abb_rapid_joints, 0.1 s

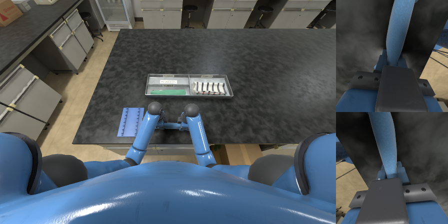R joints -17 -2 119 7 -114 -67, 396 -94 800, 1 12 -99, 100 -6 0, 29. L joints -25 3 114 7 -113 -66, 404 39 801, 0 -12 -99, -100 6 -1, 28. Torso joints 610. Base. Head 0 60. Camera 97 0 1519, 50 0 -87, 0 -100 0
T_ROB_R: MoveAbsJ [-16.8,-1.6,118.6,7.2,-114.0,-66.6], vmax, fine, tool0;
T_ROB_R: g_MoveTo 28.8;
T_ROB_L: MoveAbsJ [-24.8,2.9,113.5,7.0,-113.3,-65.9], vmax, fine, tool0;
T_ROB_L: g_MoveTo 28.1;
Set_torso [610.1];
Set_base [0.0,0.0,0.0];
Set_head [0.0,59.9];

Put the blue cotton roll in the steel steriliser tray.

T_ROB_R: MoveAbsJ [-16.9,-1.7,119.9,6.9,-114.3,-66.6], vmax, fine, tool0;
T_ROB_R: g_MoveTo 22.9;
T_ROB_L: MoveAbsJ [-25.0,2.9,114.8,6.6,-113.7,-65.9], vmax, fine, tool0;
T_ROB_L: g_MoveTo 21.6;
Set_base [0.0,0.1,0.0];
